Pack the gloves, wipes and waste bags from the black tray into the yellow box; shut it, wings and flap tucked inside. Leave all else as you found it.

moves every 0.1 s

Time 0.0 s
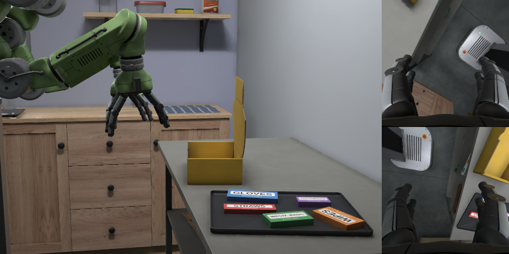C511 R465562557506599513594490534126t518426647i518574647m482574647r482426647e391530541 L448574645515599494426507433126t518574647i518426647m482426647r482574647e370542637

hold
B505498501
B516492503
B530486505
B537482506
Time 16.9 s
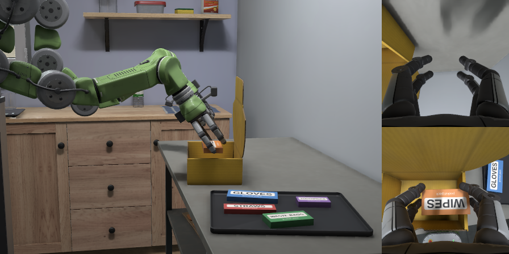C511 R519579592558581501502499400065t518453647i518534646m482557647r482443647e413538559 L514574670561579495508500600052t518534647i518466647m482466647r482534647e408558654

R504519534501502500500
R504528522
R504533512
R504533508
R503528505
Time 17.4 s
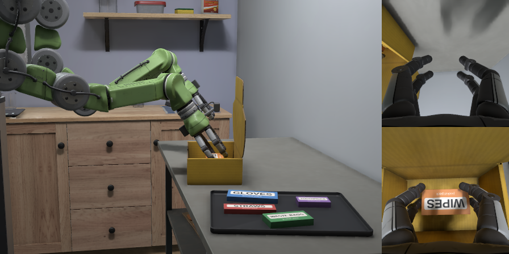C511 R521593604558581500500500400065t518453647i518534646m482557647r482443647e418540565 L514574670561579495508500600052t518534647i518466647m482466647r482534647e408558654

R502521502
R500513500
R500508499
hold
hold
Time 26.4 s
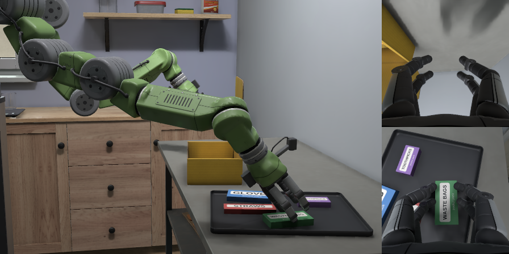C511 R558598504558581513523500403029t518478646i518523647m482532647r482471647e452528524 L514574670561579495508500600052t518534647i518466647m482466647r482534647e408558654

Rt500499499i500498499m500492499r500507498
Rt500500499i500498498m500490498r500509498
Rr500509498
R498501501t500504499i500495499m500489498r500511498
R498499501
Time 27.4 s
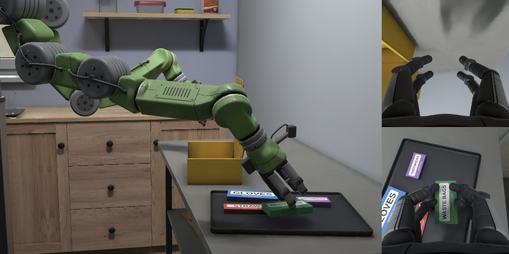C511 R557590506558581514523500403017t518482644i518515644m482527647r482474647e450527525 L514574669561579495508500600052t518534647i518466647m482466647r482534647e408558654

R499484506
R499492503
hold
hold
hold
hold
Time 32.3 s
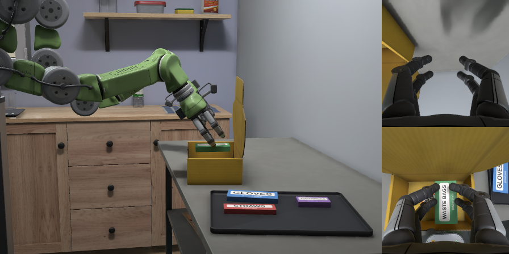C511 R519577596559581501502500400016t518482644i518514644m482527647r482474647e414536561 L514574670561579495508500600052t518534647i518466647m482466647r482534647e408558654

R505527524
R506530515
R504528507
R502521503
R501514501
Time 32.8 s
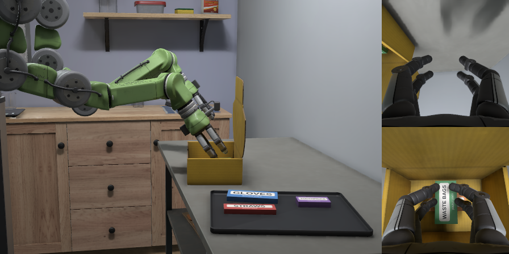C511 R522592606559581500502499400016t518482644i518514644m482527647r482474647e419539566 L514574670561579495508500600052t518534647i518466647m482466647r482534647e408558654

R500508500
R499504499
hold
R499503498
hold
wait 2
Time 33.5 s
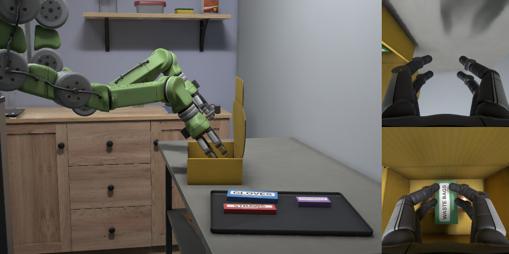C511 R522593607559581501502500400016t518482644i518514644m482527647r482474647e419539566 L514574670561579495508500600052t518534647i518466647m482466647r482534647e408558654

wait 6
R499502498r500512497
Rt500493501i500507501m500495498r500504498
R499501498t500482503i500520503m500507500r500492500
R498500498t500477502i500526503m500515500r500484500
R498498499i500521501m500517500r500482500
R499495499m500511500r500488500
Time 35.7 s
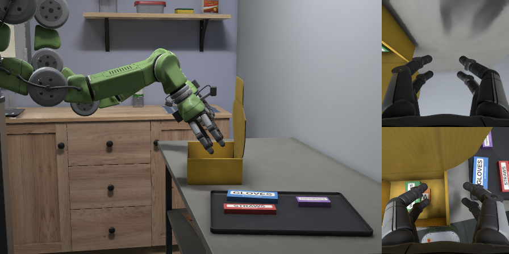C511 R517577575557582499498501400069t518458646i518543647m482543647r482457646e408536554 L514574670561579495508500600052t518534647i518466647m482466647r482534647e408558654

R496497446500503501500e493511489 Le500498500
R496498447499503501500
R496497447499503501500
R496497447500503502500
R496497447500503501500
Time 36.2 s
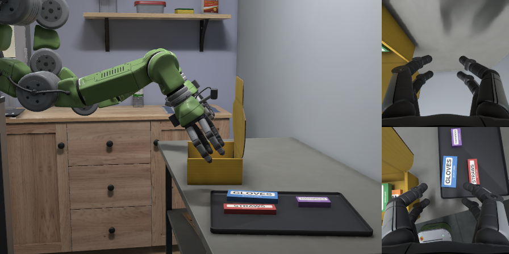C511 R515575546555584497493501400069t518458646i518543647m482543647r482457646e405538549 L514574670561579495508500600052t518534647i518466647m482466647r482534647e408557654

R498498450499503501500
R505502462499503501500
R514506477500503501500
R526513497500503502500
R536519513499503502500
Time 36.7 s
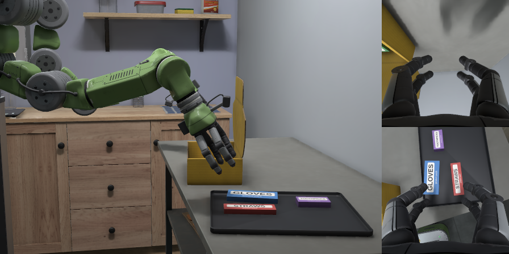C511 R521578533553585495489501401069t518458646i518543647m482543647r482457646e413538546 L514574669561579495508500600052t518534647i518466647m482466647r482534647e408557654

R541521522m500499500
R539520523500502500500
R532515519500502500500
R523510515500502500500
R511505509
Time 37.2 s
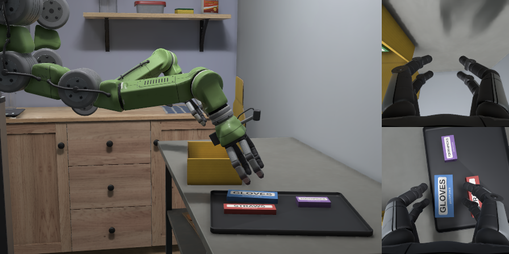C511 R541588543550586492485500401069t518458646i518543647m482543647r482457646e431536548 L514574670561579495508500600052t518534647i518466647m482466647r482534647e408557654

hold
R499500501
hold
R500501501t500503500i500497500m500497500r500503500
R501507501t500505500i500492500m500495500r500505500
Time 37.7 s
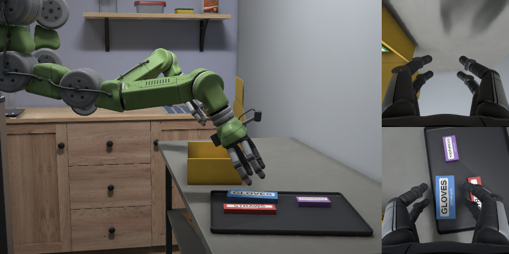C511 R541589543551586492485500401066t518459646i518542647m482541647r482458646e432536548 L514574670561579495508500600052t518534647i518466647m482466647r482534647e408557654

R503514501500499500500t500505500i500495500m500495500r500505500
R503518500t500505500i500495500m500495500r500505500
R504517500501499499500t500505500i500495500m500495500r500505500
R502515500m500495500r500505500
R501510500t500503500i500494499m500494499r500506500
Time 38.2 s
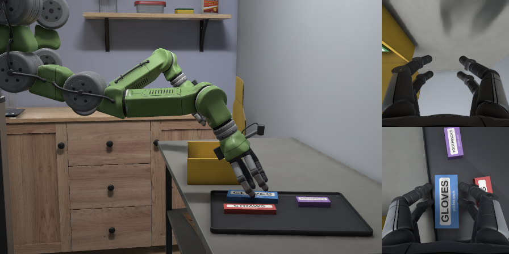C511 R543597543551586493486501401051t518466646i518534647m482535647r482465646e434538548 L514574670561579495508500600052t518534647i518466647m482466647r482534647e408557654

Rt500501500i500499500m500498500r500502500
R499501500
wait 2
Rt500502500i500497500m500501500r500503500
R499502500t500508500i500491500r500508500
Rt500512500i500488500r500512500
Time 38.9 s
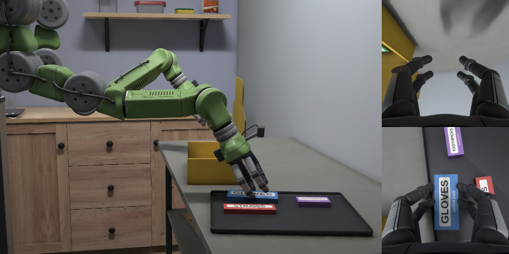C511 R543598543551586493486501401043t518470646i518529647m482534646r482469647e434538548 L514574670561579495508500600052t518534647i518466647m482466647r482534647e408557654

Rt500500499i500498499m500497500r500502500
Rt500499499i500497498m500491499r500506498
Rt500499499i500498498m500489499r500506498
R499500499t500505500i500494499m500487499r500510498
R499499500i500495499
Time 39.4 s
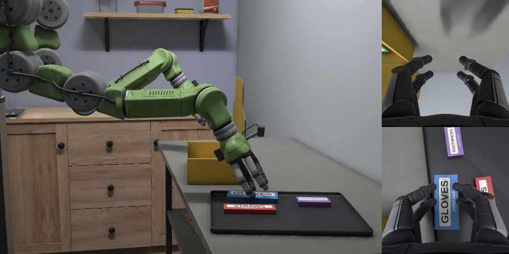C511 R543598543551586493486501401028t518476646i518521645m482530646r482473646e434538548 L514574670561579495508500600052t518534647i518466647m482466647r482534647e408557654

R499495502t500505499i500494499m500488498r500510498
R499489504i500495499m500487497r500512497
R499481506t500503499i500496499
R499477507
R499479507t500501500
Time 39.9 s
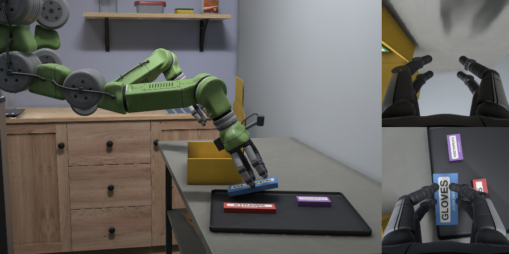C511 R543590546551586494486501401018t518481645i518515644m482530647r482473646e433537549 L514574670561579495508500600052t518534647i518466647m482466647r482534647e408557654

R499485505
R499492502
hold
hold
R499499500
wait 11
R498498499
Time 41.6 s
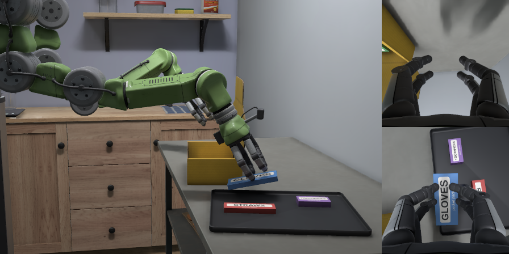C511 R543588547551586493486501401017t518481645i518515644m482530647r482473646e433535549 L514574670561579495508500600052t518534647i518466647m482466647r482534647e408557654

R492495492
R484491484500499500500
R475486474
R468482467499498500500
R464480463
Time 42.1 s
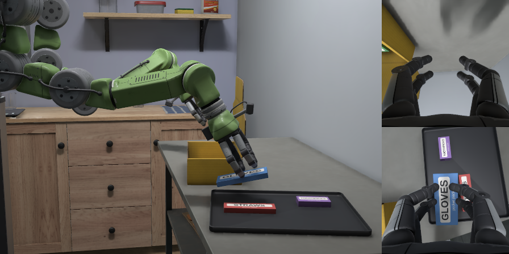C511 R534582537552585494488500401017t518481645i518515644m482530647r482473646e424536546 L514574670561579495508500600052t518534647i518466647m482466647r482534647e408557654

R464480462500498500500
R465481464
R467482470500498501500
R474487488e484501500 Le501499500
R483492509499498501500
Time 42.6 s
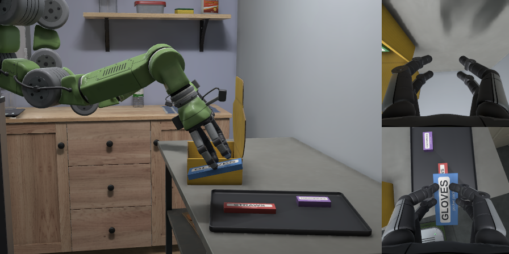C511 R518573521552585496491501400017t518481645i518515644m482530647r482473646e411536543 L514574670561579495508500600052t518534647i518466647m482466647r482534647e408557654

R493498532
R499500547500498500500
R501502554500498500500
R502502555500498500500
R502503555501498500500
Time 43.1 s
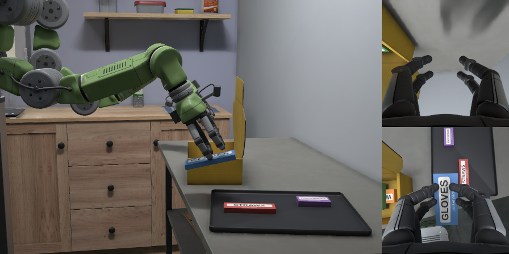C511 R516573542552586496494499400017t518481645i518515644m482530647r482473646e408536548 L514574670561579495508500600052t518534647i518466647m482466647r482534647e408557654

R502502555501498500500
R501503554500498500500
R501503554500497500500
R502502554
R502502555501498500500
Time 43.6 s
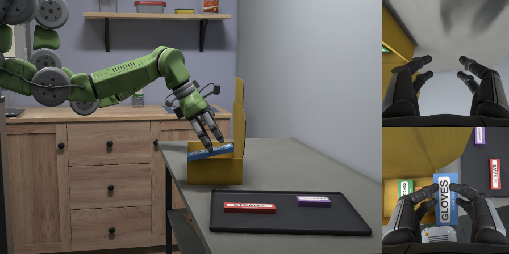C511 R517575571552586498498499400017t518481645i518515644m482530647r482473646e411536554 L514574670561579495508500600052t518534647i518466647m482466647r482534647e408557654

R501503554501498500500
R501503552501497500500
R502508547
R503514540
R504521528500499500500
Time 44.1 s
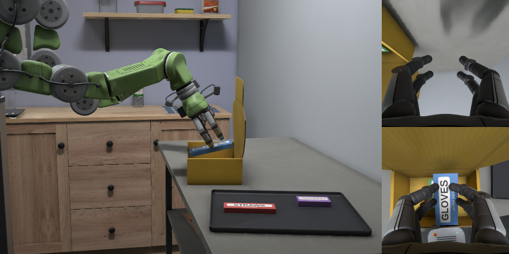C511 R518578599551586500501499400017t518481645i518515644m482530647r482473646e419535564 L514574670561579495508500600052t518534647i518466647m482466647r482534647e408557654

R504525518
R503524509
R501518504
R500512501
R500507499
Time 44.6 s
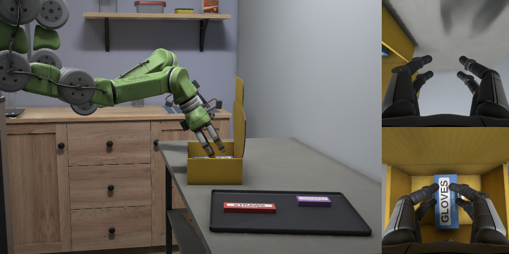C511 R520590607551586500502499400017t518481645i518515644m482530647r482473646e421537567 L514574670561579495508500600052t518534647i518466647m482466647r482534647e408557654

R499504498
hold
R499504498500500500500
hold
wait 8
R499503499t500498501i500502501m500489498r500510498
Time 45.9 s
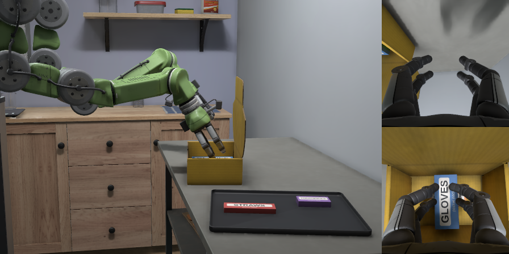C511 R520590607552586501502500400017t518481645i518515644m482530647r482473646e421537567 L514574670561579495508500600052t518534647i518466647m482466647r482534647e408557654

Rt500490501i500512502m500498499r500500499
R499502498t500482502i500522503m500508500r500490500
R499501498t500481501i500523502m500511500r500486500
R499499498m500513501r500485501
R499494498m500508500r500492500
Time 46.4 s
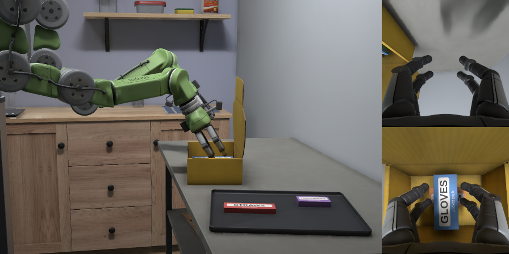C511 R520590607551586500502499400063t518460646i518539647m482540647r482460647e421537567 L514574670561579495508500600052t518534647i518466647m482466647r482534647e408557654

R497486495m500502500r500498500
R496479490
R495470485501497499500
R494465481501494498500
R494467479502490497500
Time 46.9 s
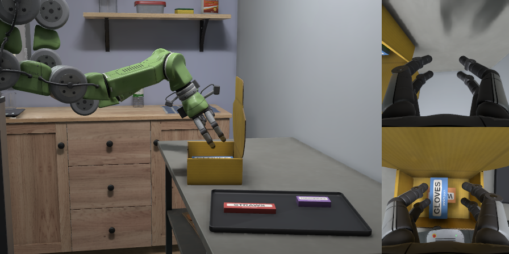C511 R518576600553584505508501400065t518459646i518540646m482541647r482459646e417535562 L514574670561579495508500600052t518534647i518466647m482466647r482534647e408557654

R495472479503486496500
R495475478504483495500
R495476478504482494500 L499499498
R495476479504482494500 L497500490
R495476479504482494500 L494500480500499500500
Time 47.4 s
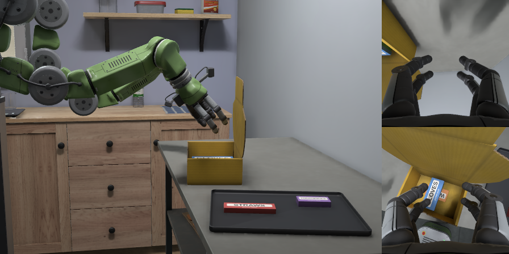C511 R516563589556578528539505408065t518459646i518540646m482541647r482459646e409535554 L513574667561579495508500600052t518534647i518466647m482466647r482534647e407557653

R494476479504483495500 L491500467500498500500
R495476479504483495500 L489500458
R496476479504482494500 L488500453500498500500
R498477480504482494500 L488500453
R504477484504482495500 L488501453500498500500
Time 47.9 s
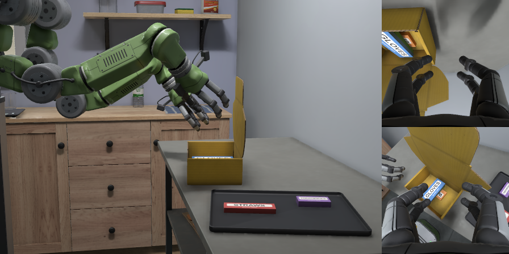C511 R514550579551569551567506426065t518459646i518541646m482541647r482459646e409533549 L508574644561579498504500600052t518534647i518466647m482466647r482534647e401558647

R511476488504482495500 L488501453
R516476491504482495500 L489501454499499500500
R518476493504482495500 L491501456499498500500
R518476493504482494500 L494503461
R518476493504482494500 L498504467500499500500
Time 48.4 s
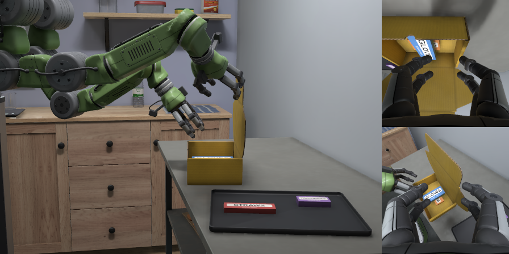C511 R523538575536560571588503453065t518459646i518541646m482541647r482459646e426526543 L504576621561579500501500600052t518534647i518466647m482466647r482534647e398558643

R519478494504483494500 L502505472
R520482498504483494500 L505505475
R522492504504483494500 L506506477499499500500
R523501509504483494500 L505505477
R519504510503487495500 L504504481
